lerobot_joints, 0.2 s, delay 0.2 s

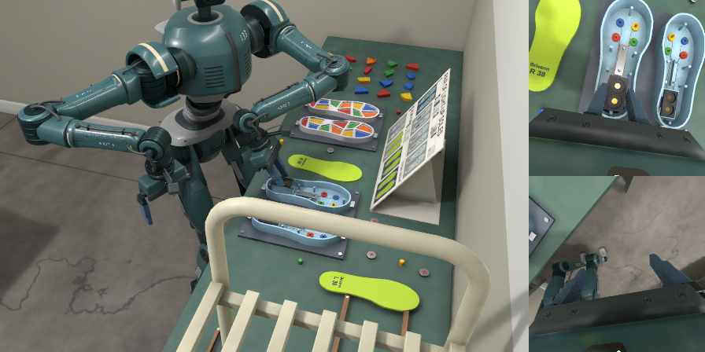R joints 83 93 -84 128 90 -89 36, 307 -383 973, -1 0 -100, -2 -100 0, 110. L joints 84 -2 -103 104 60 -101 135, 379 -40 909, 44 23 -87, 47 -88 0, 33. Torso joints 412. Base. Camera 1149 -818 1850, -56 51 -65, 69 72 -2
{"right_j1.pos": 82.7, "right_j2.pos": 93.1, "right_j3.pos": -84.2, "right_j4.pos": 128.3, "right_j5.pos": 89.8, "right_j6.pos": -89.0, "right_j7.pos": 36.2, "right_grip.pos": 100, "left_j1.pos": 83.6, "left_j2.pos": -2.2, "left_j3.pos": -102.9, "left_j4.pos": 103.5, "left_j5.pos": 59.7, "left_j6.pos": -100.8, "left_j7.pos": 135.1, "left_grip.pos": 30, "t1.pos": 411.9, "forward.pos": 0.0, "left.pos": 0.0, "turn_left.pos": 0.0}

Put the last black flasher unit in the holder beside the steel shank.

{"right_j1.pos": 82.7, "right_j2.pos": 93.2, "right_j3.pos": -84.2, "right_j4.pos": 128.3, "right_j5.pos": 89.8, "right_j6.pos": -89.0, "right_j7.pos": 36.2, "right_grip.pos": 100, "left_j1.pos": 81.6, "left_j2.pos": -2.4, "left_j3.pos": -104.9, "left_j4.pos": 102.2, "left_j5.pos": 57.4, "left_j6.pos": -99.3, "left_j7.pos": 135.3, "left_grip.pos": 25, "t1.pos": 411.9, "forward.pos": -0.2, "left.pos": -0.1, "turn_left.pos": 0.0}
